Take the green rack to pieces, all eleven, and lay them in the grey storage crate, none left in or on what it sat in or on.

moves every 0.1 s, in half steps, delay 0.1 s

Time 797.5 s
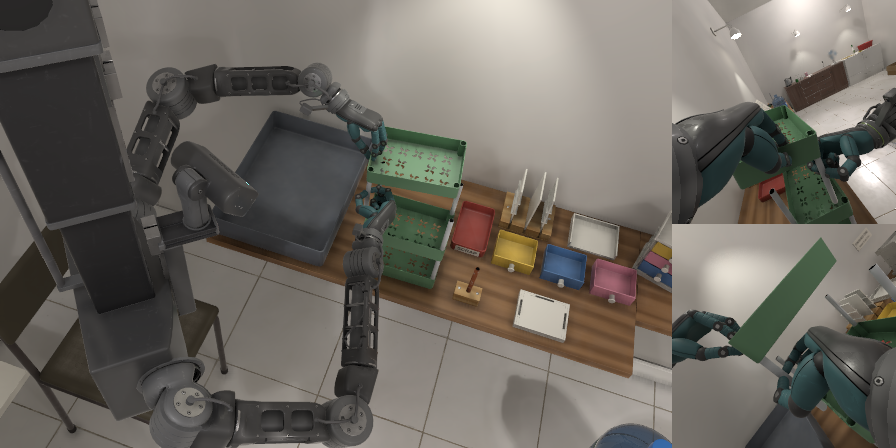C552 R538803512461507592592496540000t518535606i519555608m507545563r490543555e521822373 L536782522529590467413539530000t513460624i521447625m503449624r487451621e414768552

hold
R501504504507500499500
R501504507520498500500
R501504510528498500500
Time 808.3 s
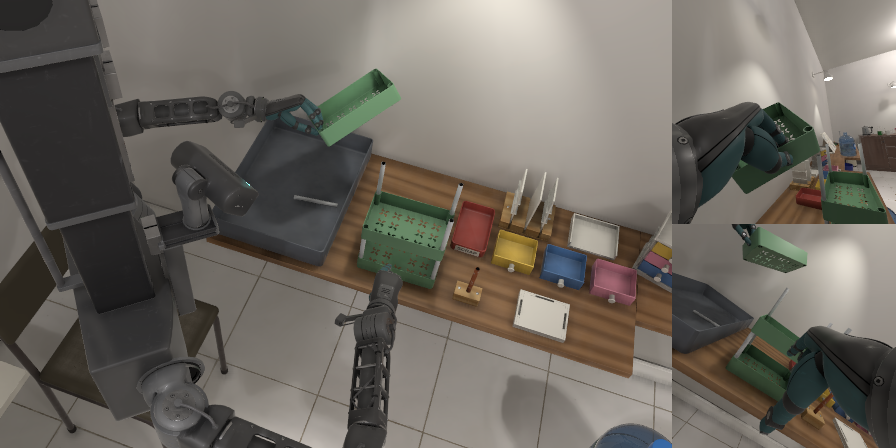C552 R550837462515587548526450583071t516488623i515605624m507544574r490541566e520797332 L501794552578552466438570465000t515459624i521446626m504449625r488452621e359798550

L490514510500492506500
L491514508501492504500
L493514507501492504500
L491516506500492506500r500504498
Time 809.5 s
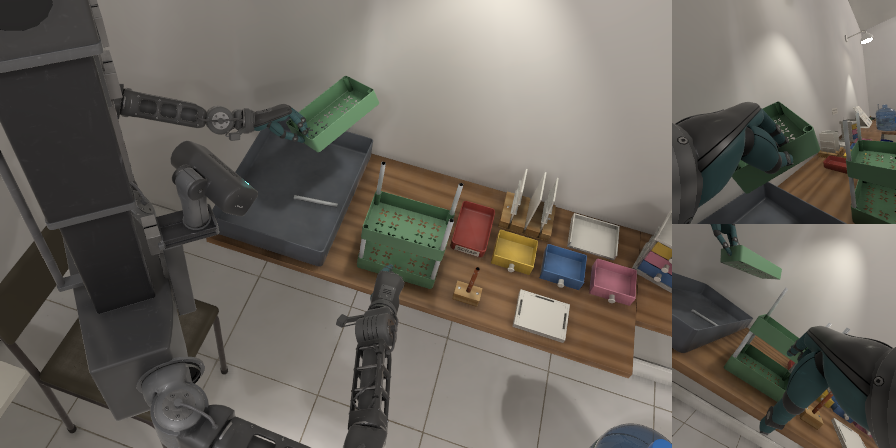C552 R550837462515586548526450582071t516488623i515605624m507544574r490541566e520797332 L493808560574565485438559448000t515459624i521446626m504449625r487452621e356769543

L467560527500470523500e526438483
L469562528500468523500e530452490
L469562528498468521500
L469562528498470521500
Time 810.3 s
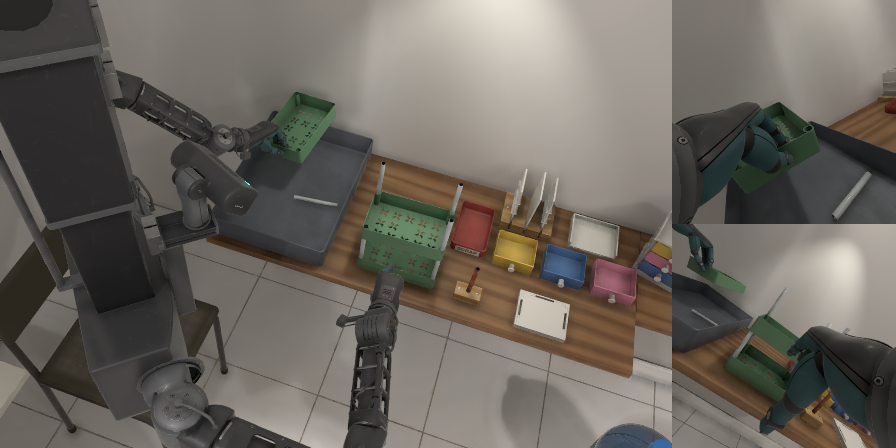C552 R550837462515586548526450582071t516488623i515605624m507544574r490541566e520797332 L478836573550586512452538421000t515459624i521446626m504449625r487451621e372748539

L484532515500484511500
L490516510500490506500
L496506504500496503500
hold
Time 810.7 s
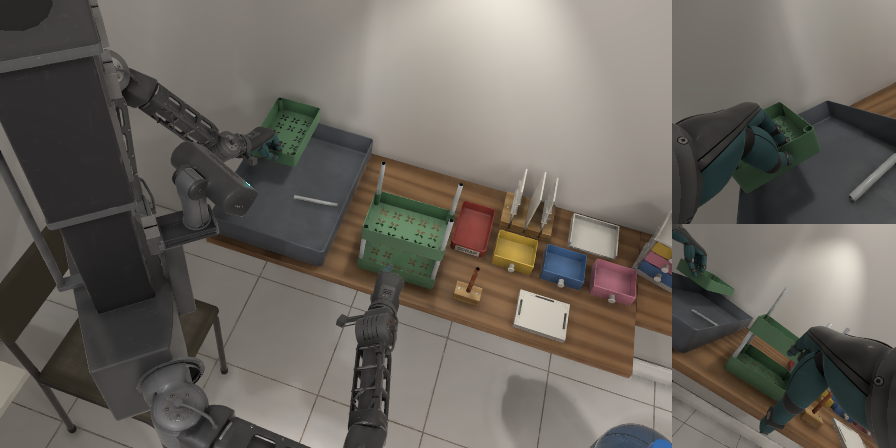C552 R550837462515586548526450582071t516488623i515605624m507544574r490541566e520797332 L474844577539590517460533415000t515459624i521446626m504449625r487451621e379747540

hold
hold
hold
L503498500
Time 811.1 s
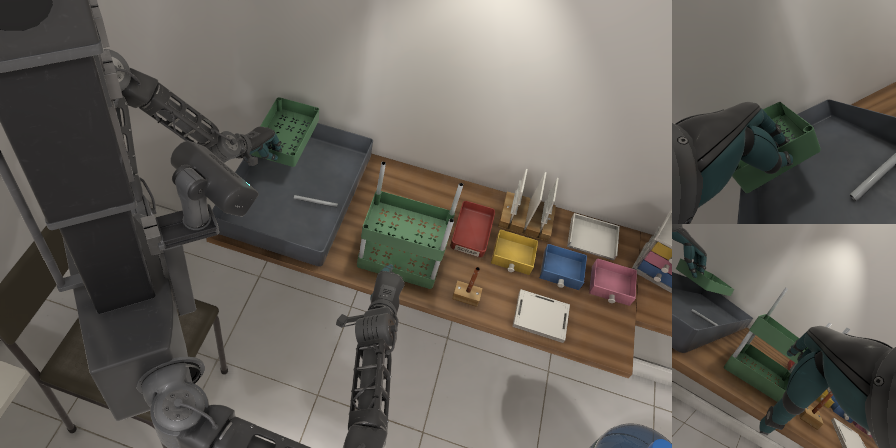C552 R550837462515586548526450582071t516488623i515605624m507544574r490541566e520797332 L474844577539591517460533415000t515459624i521446626m504449625r487451621e379747540

L506496503
L504496504
hold
hold
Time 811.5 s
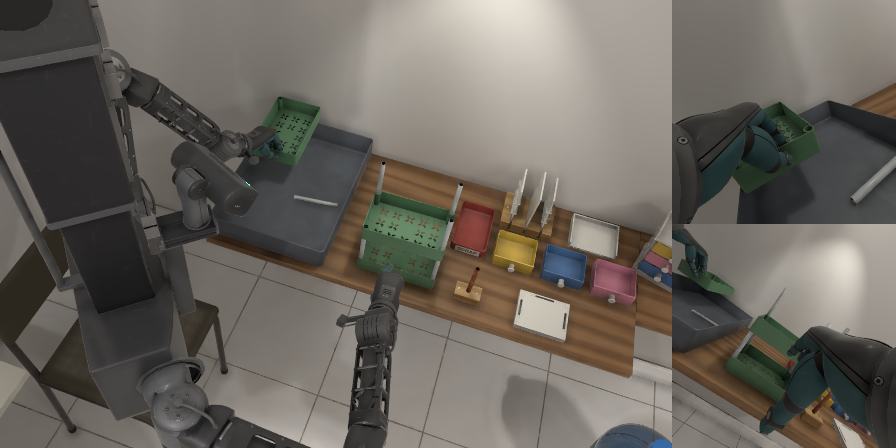C552 R550837462515586548526450582071t516488623i515605624m507544574r490541566e520797332 L475843577539591517460533415000t515459624i521446626m504449625r487451621e380747540

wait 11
L500502500
L497504500501500501500
L494510500e507498501
L493520499500502503500e506506506
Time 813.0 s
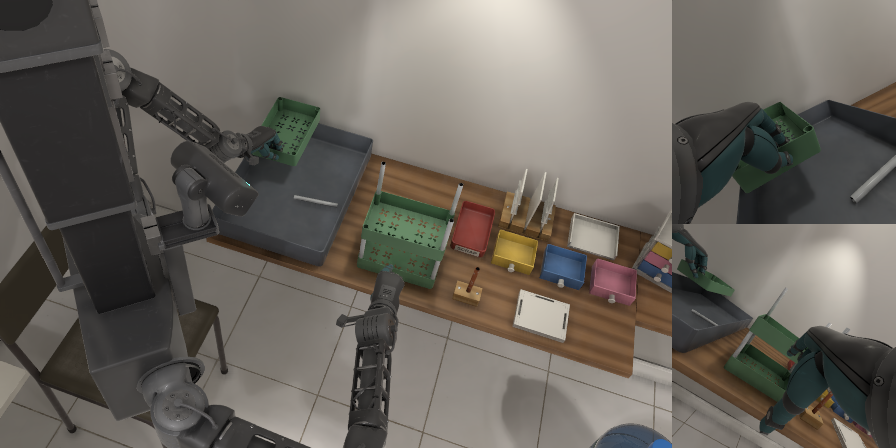C552 R550837462515586548526450582071t516488623i515605624m507544574r490541566e520797332 L474844577538591517460533415000t515459624i521446626m504449625r487451621e380747541

L496540499e504528521
L497558500e503550534
L500568500e503564540
L500570500503500500500e501568538
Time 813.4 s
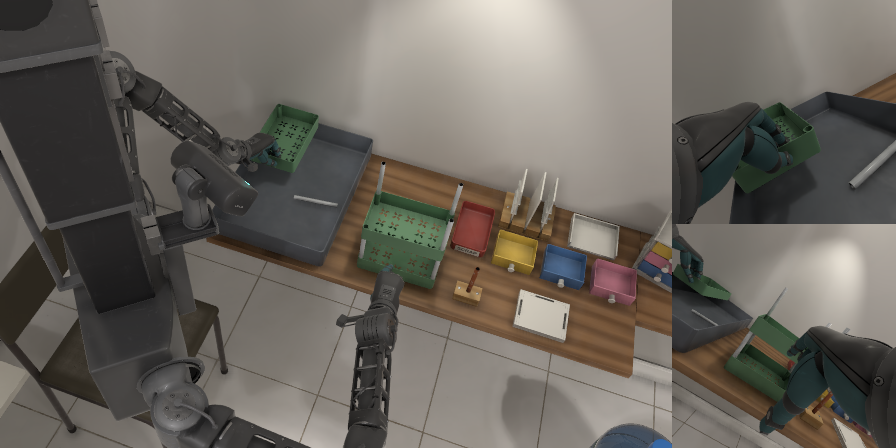C552 R550837462515586548526450582071t516488623i515605624m507544574r490541566e520797332 L473852577537591516459532415000t515459624i521446626m504449625r487451621e381752545

L500556500
L500540500
L500526500500500500500
L499518501
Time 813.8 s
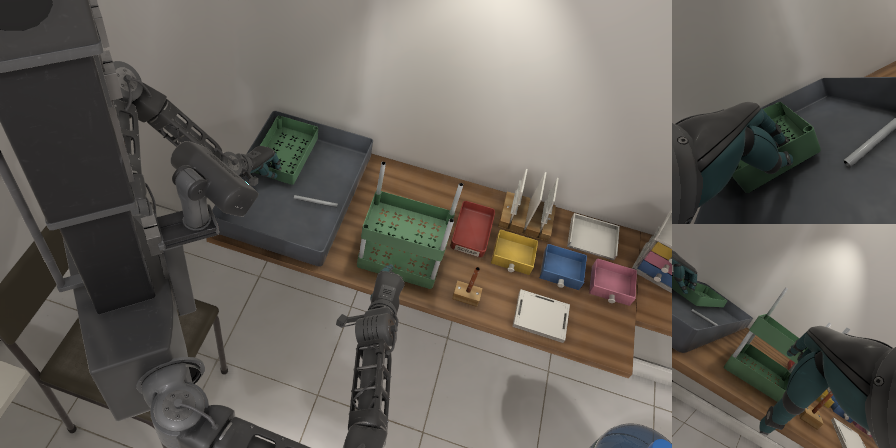C552 R550837462515586548526450582071t516488623i515605624m507544574r490541566e520797332 L473865577537591517459533415000t515459624i521446626m504449625r487451621e381766552

L500508500
L500502500
hold
hold
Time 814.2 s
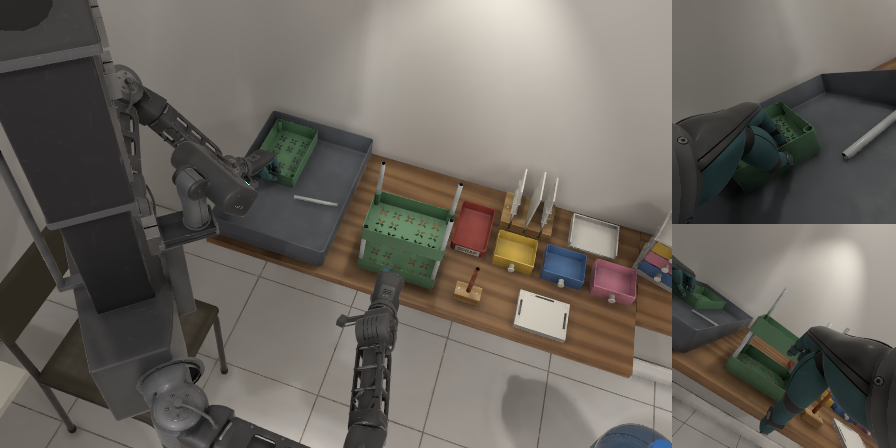C552 R550837462515586548526450582071t516488623i515605624m507544574r490541566e520797332 L473867577537591517459533415000t515459624i521446626m504449625r487451621e380768552

hold
Lt502478491i499516493m500504498r501502499
Lt500498500i500502500m500501500r500501500
Lt500502500i499498500m500498500r500498500
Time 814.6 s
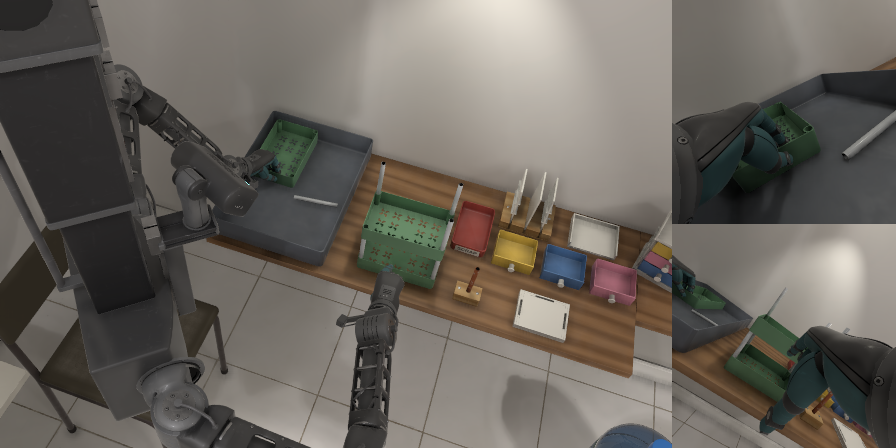C552 R550837462515586548526450582071t516488623i515605624m507544574r490541566e520797332 L473867577537591517459533415000t515459624i522446626m504449625r487451621e380768552

Lt500503500i499496500m500496500r500496500
Lt500508499i500491499m500489500r499487500
Lt500512499i500488499m500488500r500490500
Lt500508500i500492499r501490500
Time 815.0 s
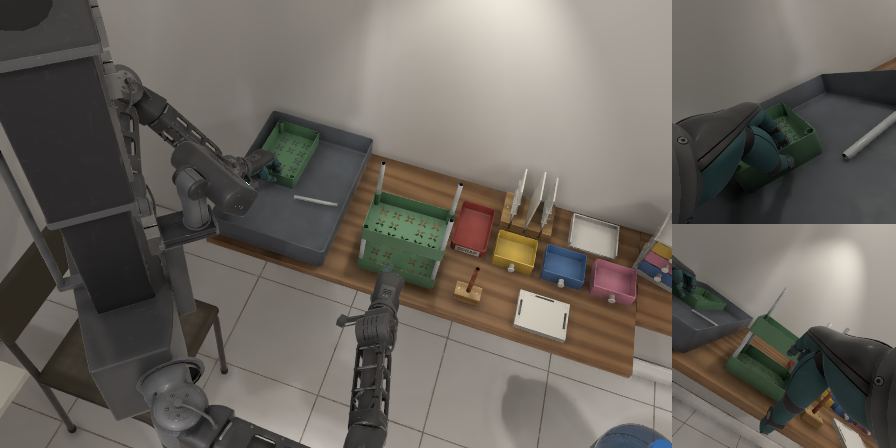C552 R550837462515586548526450582071t516488623i515605624m507544574r490541566e520797332 L473867577537591517459533415006t515464624i521442626m504444625r487446621e380768552

Li500497500r501494500
hold
hold
hold
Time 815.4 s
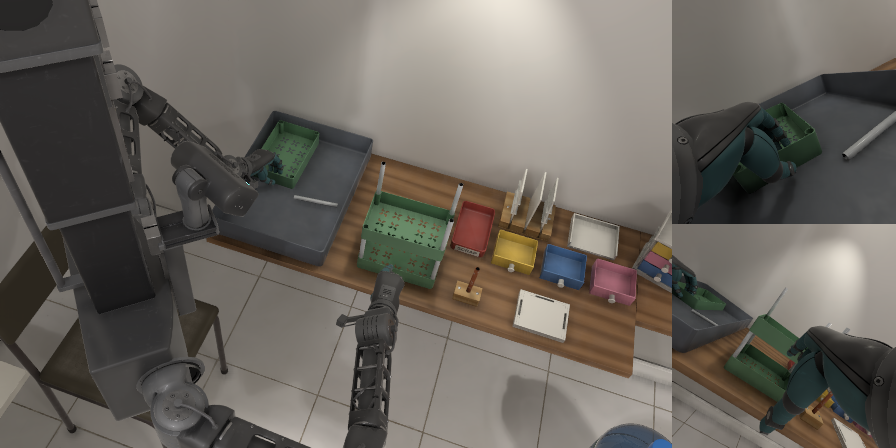C552 R550837462515586548526450582071t516488623i515605624m507544574r490541566e520797332 L473867577537591517459533415023t516472624i521434625m504434625r488434622e380768552

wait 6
L499494501
L499486501
L500476500e504472490
L503464497e507460485
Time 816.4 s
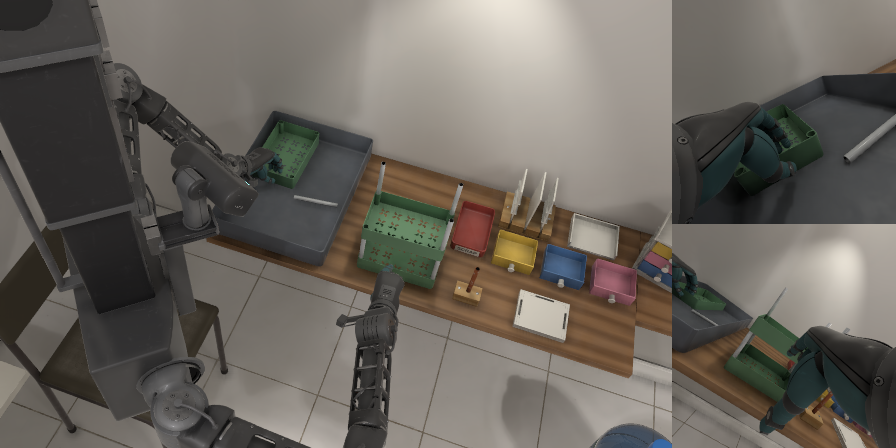C552 R550837462515586548526450582071t516488623i515605624m507544574r490541566e520797332 L473864577537591517459533415023t516472624i521434625m504434625r488434622e381764551

L510448493e509448477
L518436487e509442472
L526426483e512438466
L530422479e514436463
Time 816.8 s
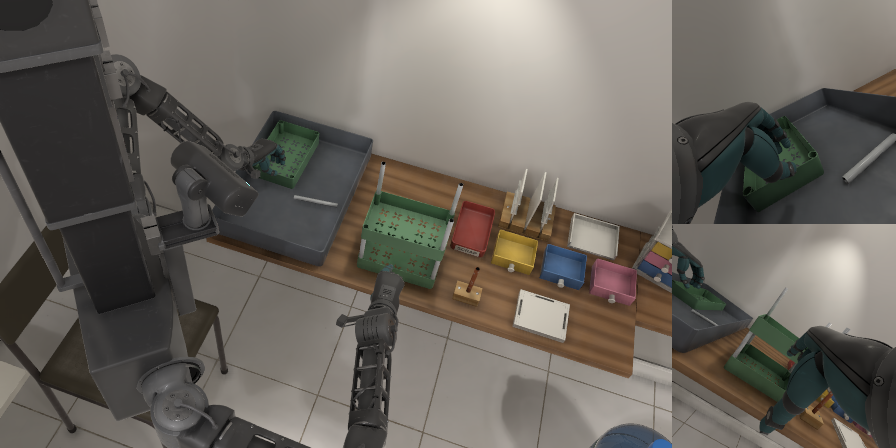C552 R550837462515586548526450582071t516488623i515605624m507544574r490541566e520797332 L476853575537591517459533415023t516472624i521434625m504434625r488434622e382756547

L526436480
L517458486e499476482
L507480493e493494493
L501492499e496500499
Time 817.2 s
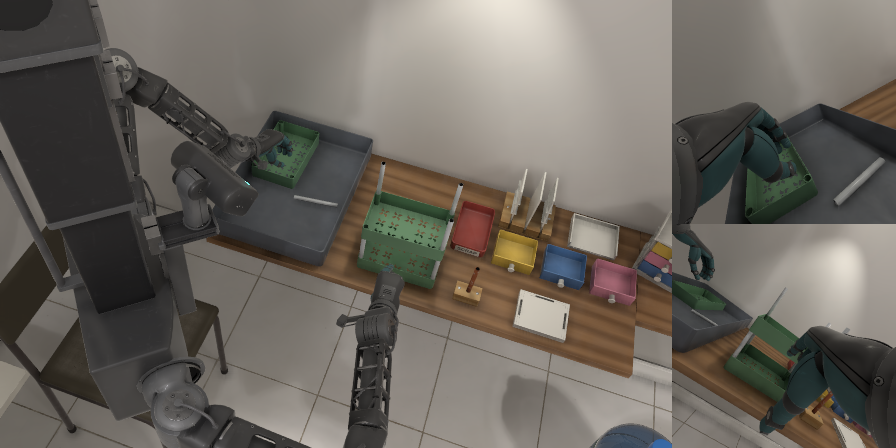C552 R550837462515586548526450582071t516488623i515605624m507544574r490541566e520797332 L480841572537591517459533415023t516472624i521434625m504434625r488434622e384746541

hold
hold
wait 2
Lt499503501i499495502m500503499
Lt499514502i498483503m501514488r500509495
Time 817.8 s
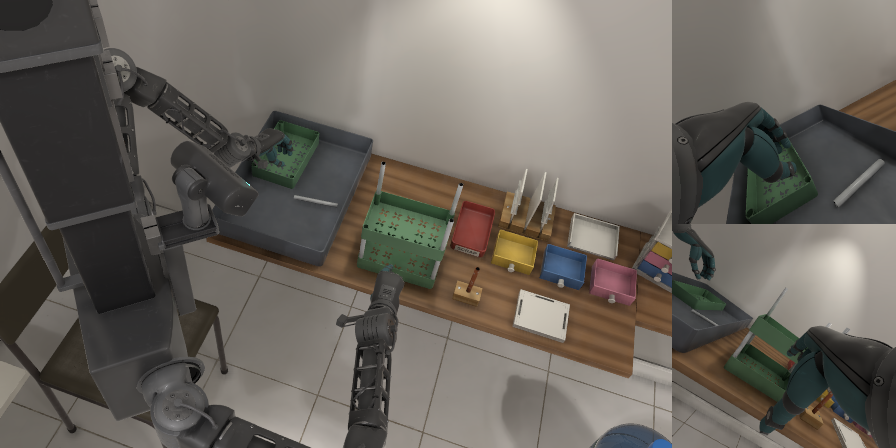C552 R550837462515586548526450582071t516488623i515605624m507544574r490541566e520797332 L480840572537591517459533415023t515472624i521434625m504435625r488434622e383746541

Lt499528501i496470500m502523468r501521478
Lt500534498i495468496m502518457r502525458
Lt501527497i496477496m501507465r504514453
Lr501502471
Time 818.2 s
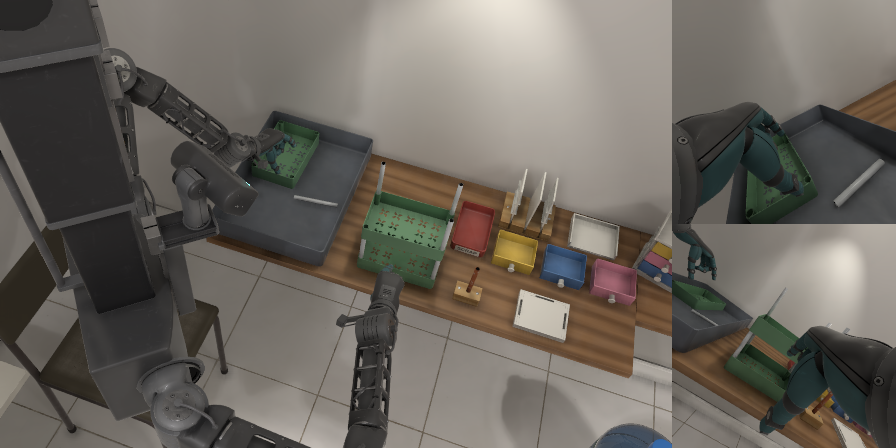C552 R550837462515586548526450582071t516488623i515605624m507544574r490541566e520797332 L480840572537591517459533415058t515503625i517401625m506458586r491459589e383746541

Lm500499493r499501490
Lr500500496
hold
hold
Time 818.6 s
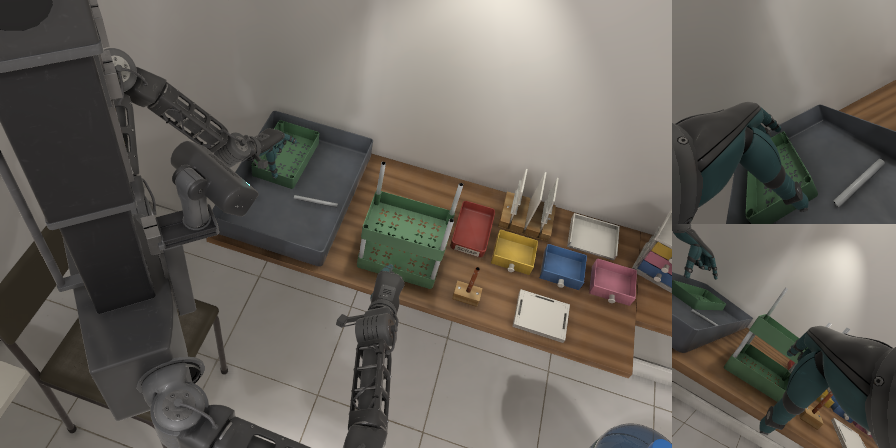C552 R550837462515586548526450582071t516488623i515605624m507544574r490541566e520797332 L480840572537591517459533415072t515512623i515394624m506457575r490460568e383746541

Rt510506502i501506498m499499504
Rt541531500i503515493m498505525r500498512
Rt558561484i508530482m497543550r498515541
Rt546584464i510532476m499597532r494563551
Rt503586453i507524480m502599504r493602518
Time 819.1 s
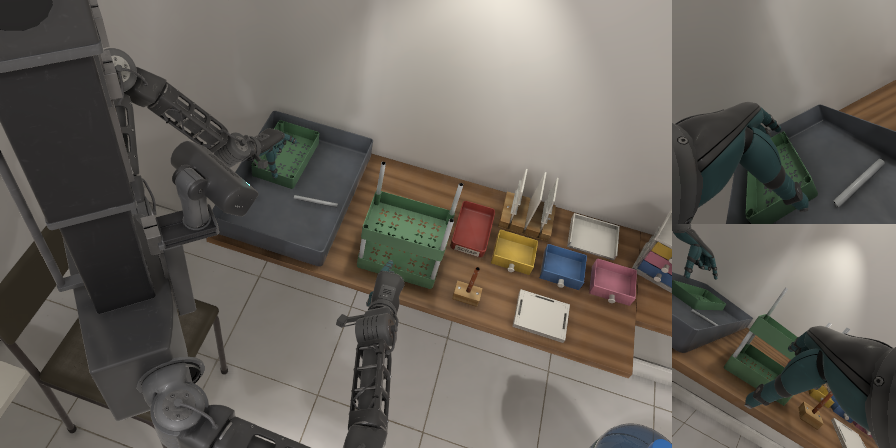C552 R550837462515586548526450582051t567529617i521626613m507564617r489544595e520797332 L480840572537591517459533415072t515512623i515394624m506457574r490460566e383746541

Ri504510490m498566478r495587490
Rt480528483i502504495m499523483
Ri501503496m498508492r499512490
Rt494504498i500502498r499504496
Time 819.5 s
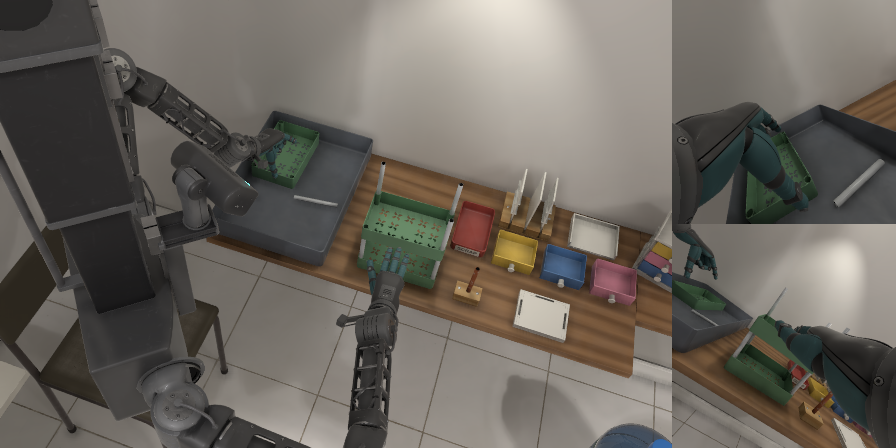C552 R550837462515586548526450582031t561600577i526642599m505650605r483641601e520797332 L480840572537591517459533415072t515512623i515394624m506457574r490460566e383746541

hold
Rr500501499
Ri500501498
hold
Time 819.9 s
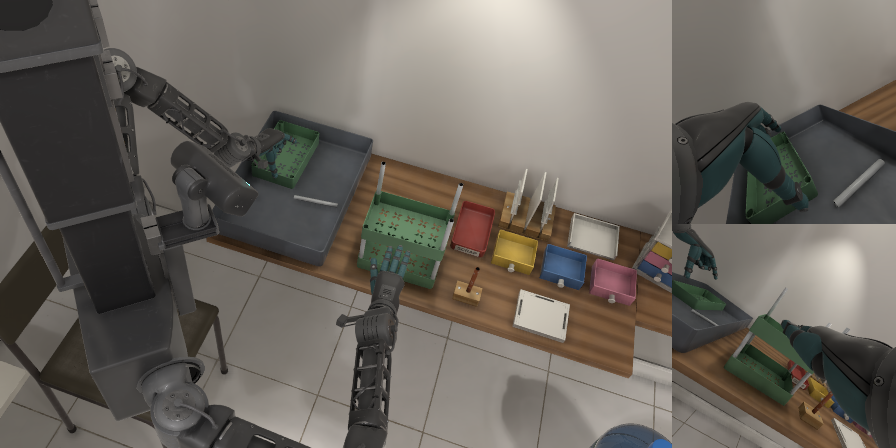C552 R550837462515586548526450582030t555604575i527644597m504653602r482645597e520797332 L480840572537591517459533415072t515512623i515394624m506457574r490460566e383746541

hold
Ri500501498
Ri500501498
hold
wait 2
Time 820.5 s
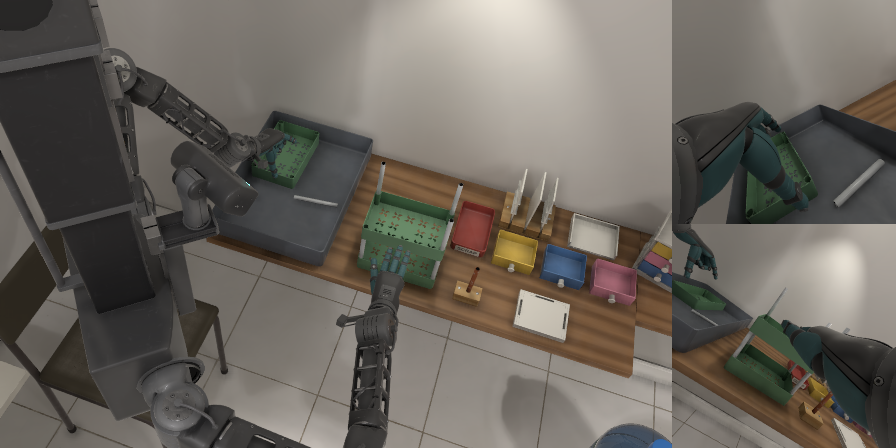C552 R550837462515586548526450582028t555604575i526641600m504653602r482645597e520797332 L480840572537591517459533415072t515512623i515394624m506457574r490460566e383746541

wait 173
Le479524513
Le462546524
L499500501e457554525
Le460556522
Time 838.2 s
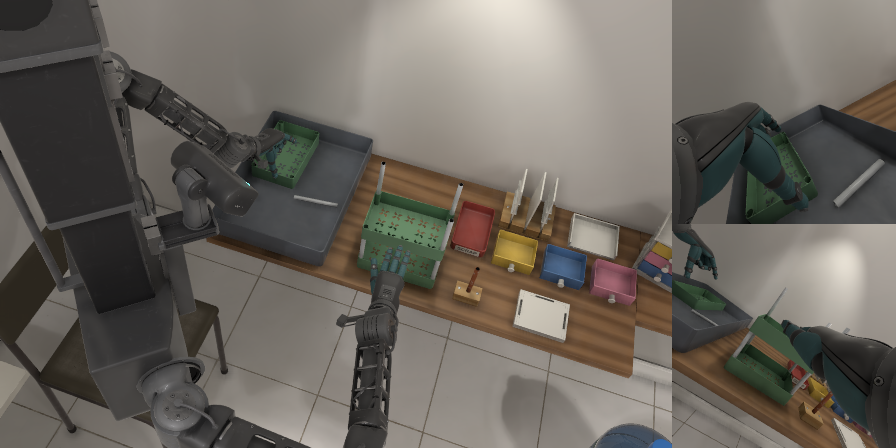C552 R550837462515586548526450582028t555604575i526641600m504653602r482645597e520797332 L480840572537591517458533415072t515512623i515394624m506457574r490460566e379751543

L499502501e463558520
R500500503 L500500500t500492502i500508502e467556518
R503500514 L507496496497500497500t500484501i500518499e479542513
R508500528 L514492492494500491500t500485499i500516497e493524507
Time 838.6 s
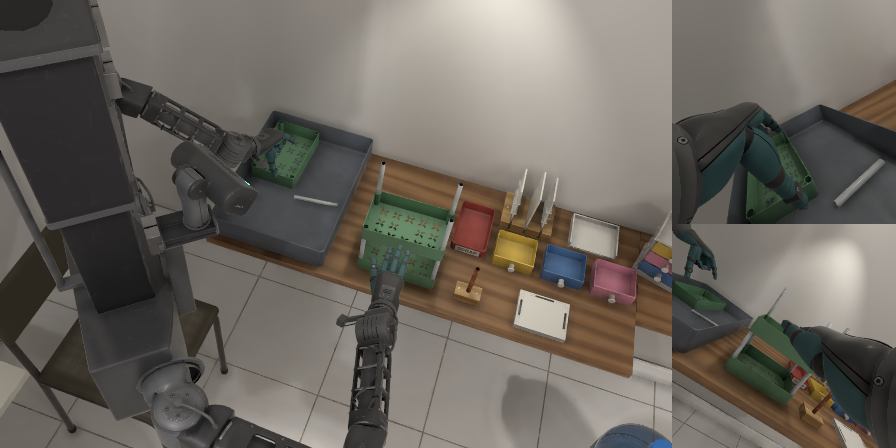C552 R550837463515586548526450582028t555604575i526641600m504653602r482645597e521797333 L481840571538591516458532415060t515505625i515404625m506457574r490460566e370765548

R517500554 L530484485490500484500t500489496i500512491
R522498579 L544476476483502477500t500491490i501512484
R526500595 L553472474480502472500t500489484i501511487
R527498602e518492603 L555470471480502472500t500490486i501510492
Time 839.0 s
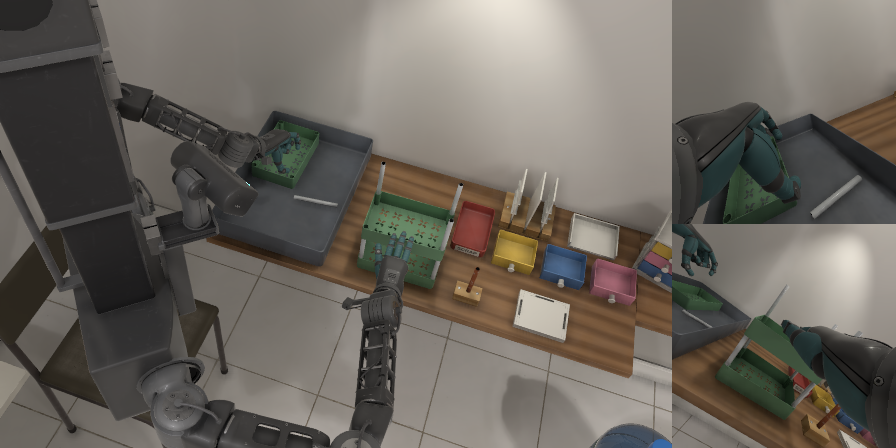C552 R555838479515587548526450583028t555604575i526641600m504653602r482645597e525797349 L490835566552585506463529412034t516489615i516423610m506457574r490460566e370772551

R529498603e510484608 L557472467479504470500t501489491i501509498
R530498602 L558472465479504470500t501490497i500505500
R529500601499502499500 L557470467480502469500t501495499i501505500
R529498601 L555472468479502470500i500503500
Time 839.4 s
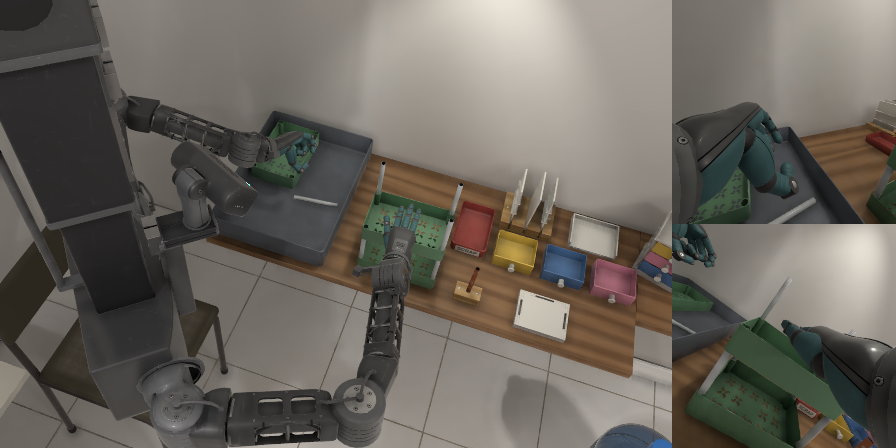C552 R561837501515587547526450583028t555604575i526641600m504653602r482645597e526794373 L503828558569572493467523409018t517477606i517431608m506457574r490460566e372792555

R525504585 L557474469479502470500
R519512565 L558474468480502469500t500498500
R512524535 L558474465480502469500t500496500
R506532511 L558474465479502470500t500498500i501503499r500500499
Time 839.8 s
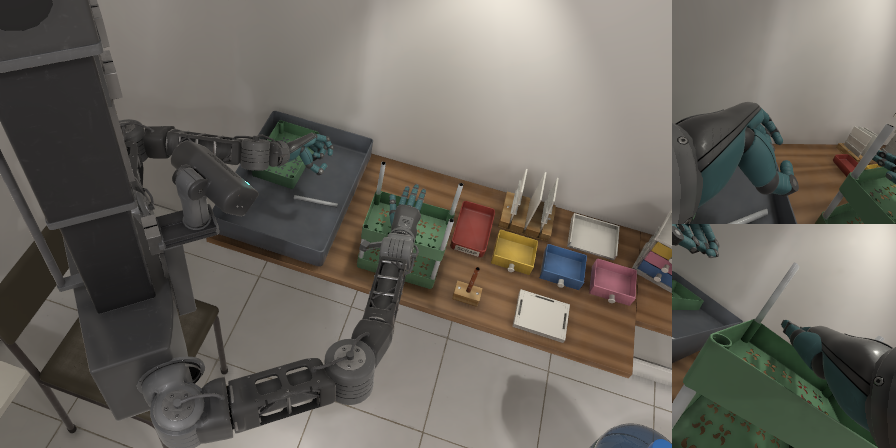C552 R564840515515587547527451583028t555604575i526641600m504653602r482645597e523796388 L515822552582555483469517406016t517476606i517433608m506457574r490460566e378815554

R503538500501500501500 L558474465479502470500t500498500i500501500
R501540499e497520503 L560474464479502470500t500498499i500503499m500500499
R500540500i501502497e497516508 L560474467479502470500t500499500i499499500m500499500
R499544499499500501500i501501499 L560474467480502469500r500500501
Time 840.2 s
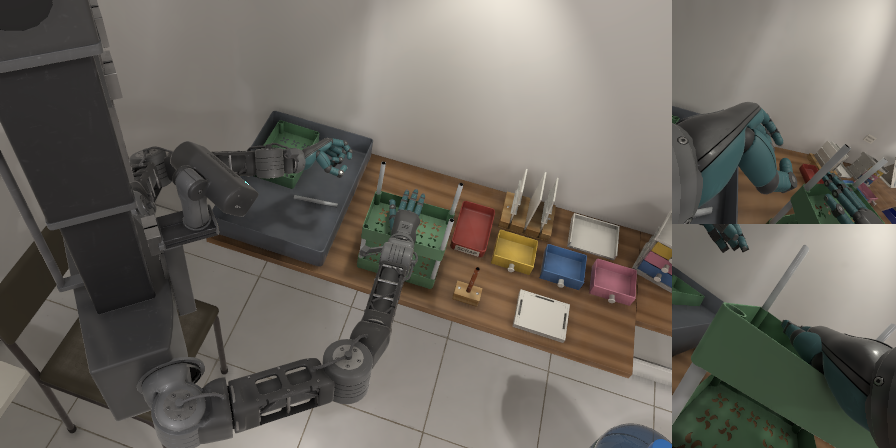C552 R565847516514586549527449582031t555604575i527646594m504653602r482645597e521801391 L530814543592530474471507405012t517473606i518435607m506457574r490460566e395837547

R496546496 L555476468482502470500m500500501
R494548494i500498502 L550482468482502473500
R493548493m500499501 L537486475486502480500
Ri500496504m500498502r500497504 L521490485490500487500
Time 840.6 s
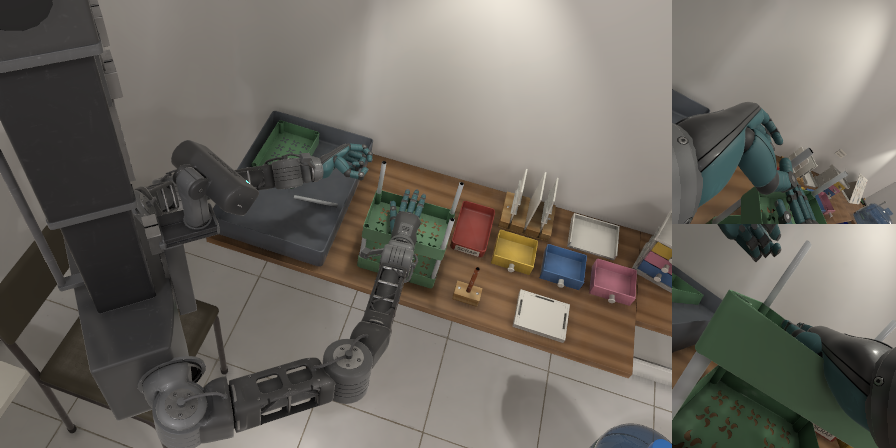C552 R566848516515586549527449581033t555604575i528649590m504655600r483647594e521802391 L541809537595509470470501405013t517473606i517433607m506456575r490460566e406846540

Ri499495506r499496504 L507494493
Ri499494506m500498503r499496505
Ri499494507m500498503r499496505
Ri499493507r499496505
R490548493
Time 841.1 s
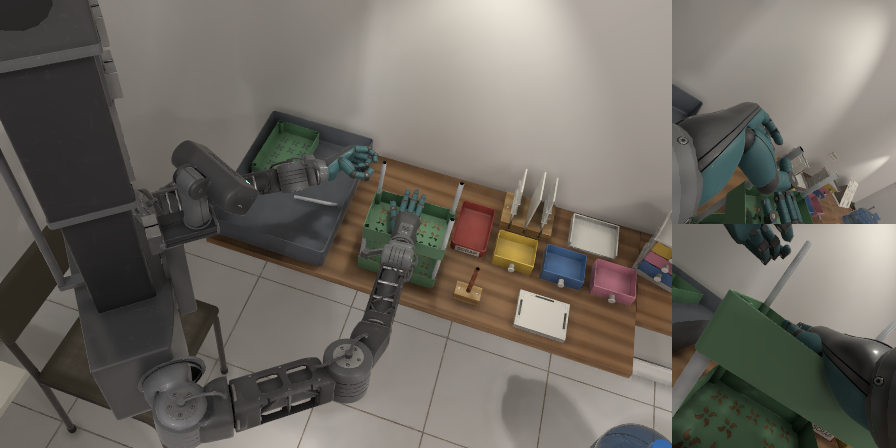C552 R566848516516586549527448581033t555604575i527648590m505655600r483647595e521802391 L543808536595505470470500405013t517473606i517433607m506457575r490460566e410850536

hold
Ri500495504m500496504r499495506 L494502497
Ri500494505m499496505r499494507 L493504499
Ri499494506m499495505 L493504499
